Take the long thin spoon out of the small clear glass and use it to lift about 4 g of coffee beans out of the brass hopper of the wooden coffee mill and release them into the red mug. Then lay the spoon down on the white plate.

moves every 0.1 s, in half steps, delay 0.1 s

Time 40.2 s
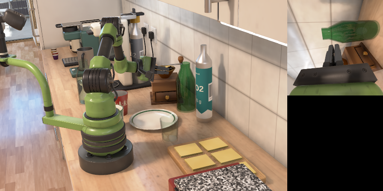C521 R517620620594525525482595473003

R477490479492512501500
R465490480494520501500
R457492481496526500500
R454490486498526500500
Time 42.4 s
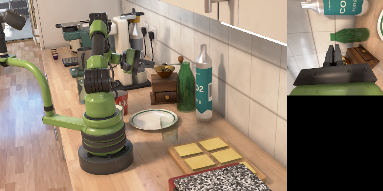C521 R504610613597524501476594477003

R507444511454490516500
R514434516450484516500
R526426527449476510500
R537424536452468506500
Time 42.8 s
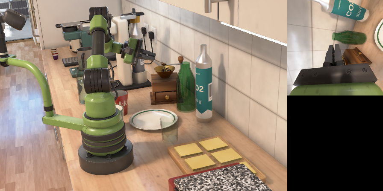C521 R505602615594533500471584454003

R546430543456458503500
R548442544458452505500
R548460542456450505500
R545474539457450507500
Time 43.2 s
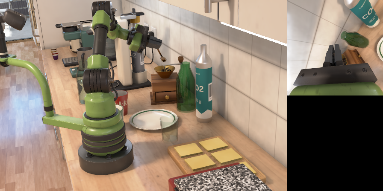C521 R512592621592538511480569430003

R540486533459452507500
R536490528463456509500
R527494523469466508500
R520496516478474505500
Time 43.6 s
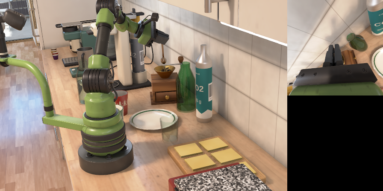C521 R518589626586546524497551414003

R511498509
R506498503494492501500
hold
hold
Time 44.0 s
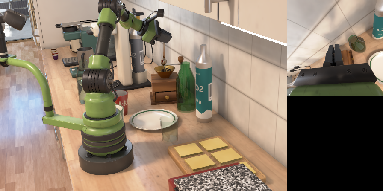C521 R520589628583549528504544410003

hold
hold
R498512502
R496526502
R497542504
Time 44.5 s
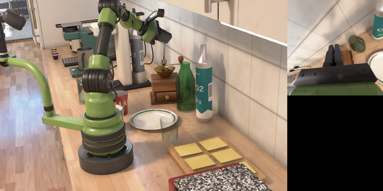C521 R520589628582549528504544410003

R499550508500498500500
R504548514500494496500
R506540517499488494500
R508534519501486492500
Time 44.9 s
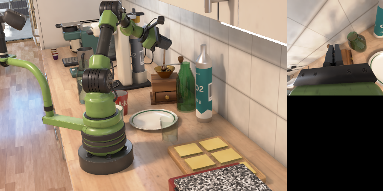C521 R520596629582549529505544410003

R508530519501486494500
R506528517
R504526514502494500500
R503526510502500504500
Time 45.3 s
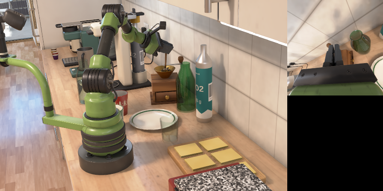C521 R521601632582545535513544411003

R501524506503504506500
R498520500503514510500
R496516497504522514500
R493512493504528518500
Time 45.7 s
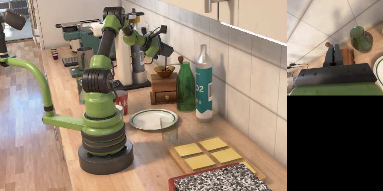C521 R522605633582547533509547412003

R491512491504530520500
R489514491507530521500
R487514490509530521500
R486518486514528518500
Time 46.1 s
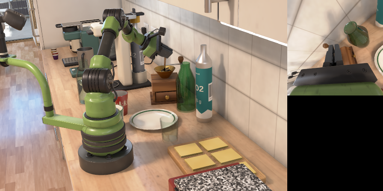C521 R520606632581554522490550414003

R487520479520524516500
R487522475526522513500
R489522475528520511500
R487524475530520510500
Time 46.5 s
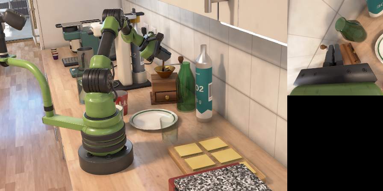C521 R519609629579559518475558423003

R485524478532520510500
R485524480530518510500
R486522484525516509500
R491516489517510506500
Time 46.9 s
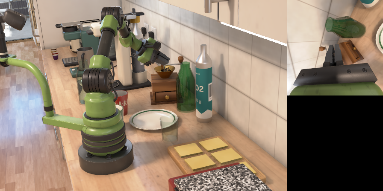C521 R516613625578559520464568436003

hold
hold
R498502498498500502500
hold
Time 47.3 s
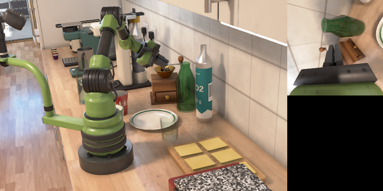C521 R516614625578559521461572442003

hold
hold
hold
hold
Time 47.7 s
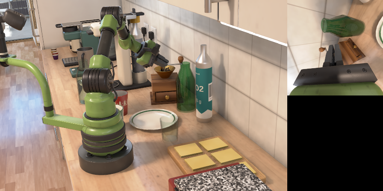C521 R516614625578560520460572443003

hold
R498502498500498498500
R494502499501498494500
R492504499503500490500
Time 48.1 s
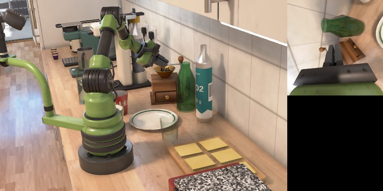C521 R515614625578559521461572443003

R490504497504500487500
R488506498504500487500
R488504498506500485500
R488506498506500485500
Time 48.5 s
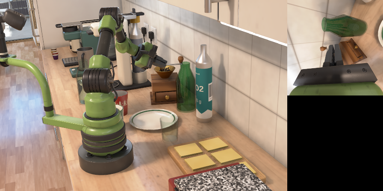C521 R514614624582553522466576445003

R488506500506500485500
R488506500506500485500
R488506500506500485500
R488506500506500485500
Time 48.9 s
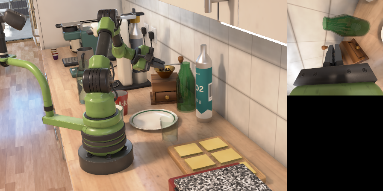C521 R512615624586545524472581449003

R490506497506500485500
R490506499506498485500
R490504499504498485500
R492504501504496485500
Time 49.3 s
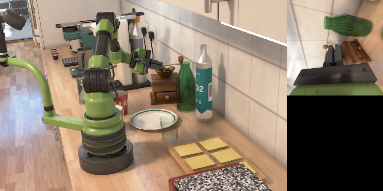C521 R511616624590535525480586453003

R492504501502496486500
R494502501502494486500
R496502499502494486500
R496502499502492486500
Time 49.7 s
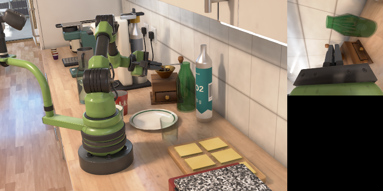C521 R510616624592527528488588454003

R496502499502494486500
R496502499502494486500
R496502500502494486500
R498502500502494484500
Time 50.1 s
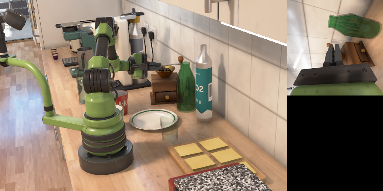C521 R509616624593518531497590456003

R498502500502494484500
R498502500504494483500
R500504498504494485500
R502506498507494491500
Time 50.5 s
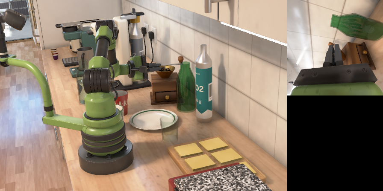C521 R509617624594509534506590458003

R504510498510494497500
R506512499512496500500
R508514499514496502500
R508514499517496504500
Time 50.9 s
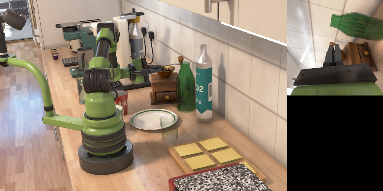C521 R509618624593505537510592462003

R508514501517496504500
R508514501515496504500
R506512501512496502500
hold
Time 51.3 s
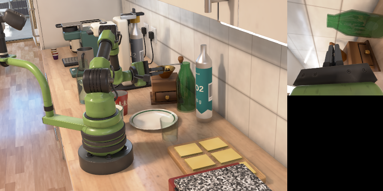C521 R511620624592503540509595472003

R502504500504498501500
hold
hold
hold
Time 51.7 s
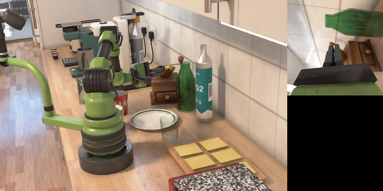C521 R511621624591503541509596474003

hold
hold
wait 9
R496498500498502500500
R492494501
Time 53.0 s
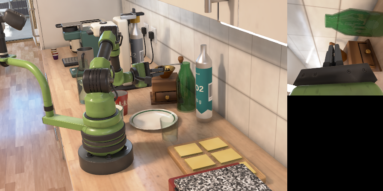C521 R511621624591503541509596474003

R484486500494504503500
R478480499493506505500
R475476495491510505500
R475474491490514503500
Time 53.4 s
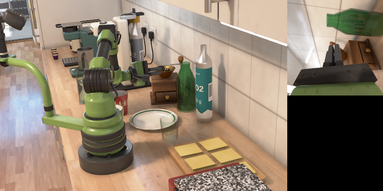C521 R509619624592505539507596472003

R479472491492514503500
R485470490
R491470491500508500500
R495472493504504498500
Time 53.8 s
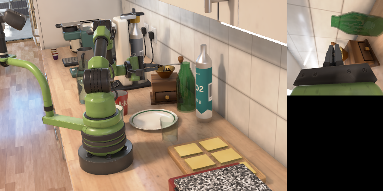C521 R506615623594508532503594467003

R498476496506502497500
R500482498
R500488500504500500500
hold
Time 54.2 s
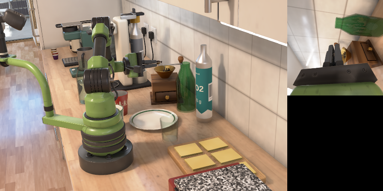C521 R505611622595507531503595469003

hold
hold
R498498500500498500500
R498498500500496500500
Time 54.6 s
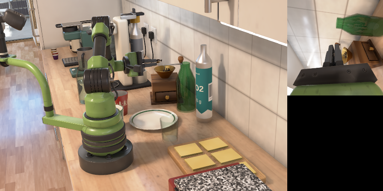C521 R505611622595506531503595470003

R496498500500490500500
R496496502500486500500
R494494503500478500500
R493494505500474500500
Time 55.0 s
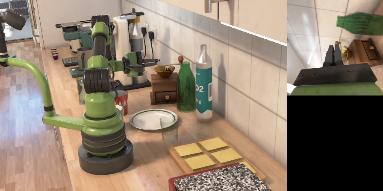C521 R504610622593506536505595470003

R491492505500468500500
R489490507500464500500
R487490508500462500500
R485490508500460500500
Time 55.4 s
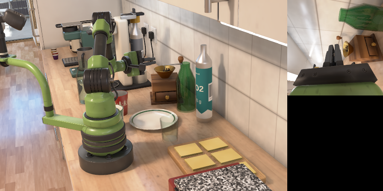C521 R503609623585506551510595471003

R483492508500460500500
R483492508500458500500
R481492508500458500500
R479492507500458500500
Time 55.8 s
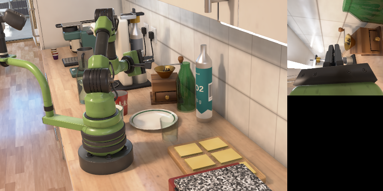C521 R501607624572506569516595474003

R475494507500458502500
R473496507500458500500
R471496508500458500500
R470496506500458500500
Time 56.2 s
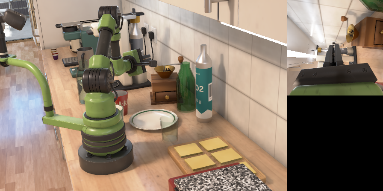C521 R497607625555507583521595478003

R468498506500458500500
R464500504500458502500
R462500505500458500500
R460500505500458500500
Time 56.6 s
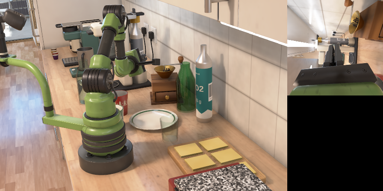C521 R492606626535507594526595484003

R460502505500458500500
R460502505500460500500
R462504503500460500500
R462506503500458500500
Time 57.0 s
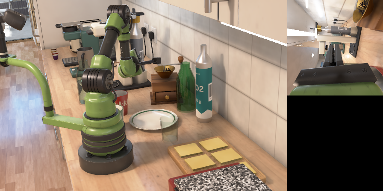C521 R485606627513507599529595490003

R468508500500458500500
R470512500500458500500
R478514499500460500500
R488518498500460500500
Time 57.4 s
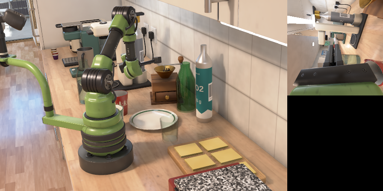C521 R480608627491507599530595497003

R499522494500462500500
R509526493500464500500
R523532489500468500500
R533536488500472500500
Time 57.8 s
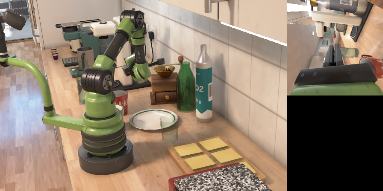C521 R480611627471506595531595503003

R545538486498476500500
R551538488498480500500
R557538487498482500500
R557538487500486500500
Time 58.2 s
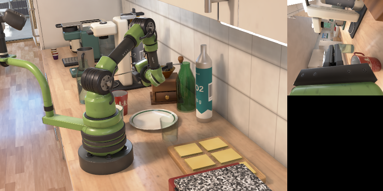C521 R487617625458507591530595507003

R557536487500488500500
R553532487500490500500
R545528490500492500500
R537522491500494500500
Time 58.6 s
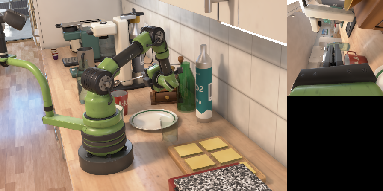C521 R495622623452507587529595509003

R528516495
R520512496
R512506499500498500500
hold
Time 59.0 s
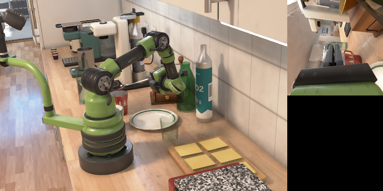C521 R500625622450507586529595509003

hold
hold
hold
R498504500500500496500
R496506500499500490500
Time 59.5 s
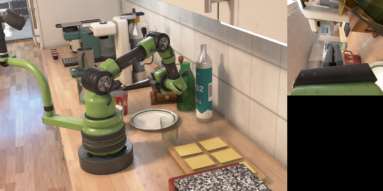C521 R500625622449507586529595510003

R492508499498500480500
R488506500496500470500
R482496498495502462500
R478484499494504454500
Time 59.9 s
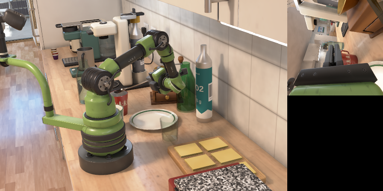C521 R499626622451513586539592508003

R472474500492506451500
R468466500490506449500
R464466500490506449500
R462468501490504451500
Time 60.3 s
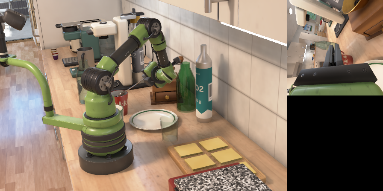C521 R495622622459529586562578503003

R466474500493504461500
R474482499494502470500
hold
hold
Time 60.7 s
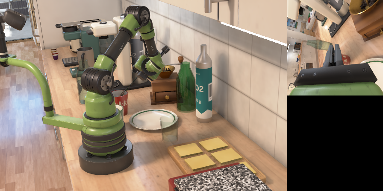C521 R490618622468541586577564498003

R498498500500500496500
hold
hold
hold
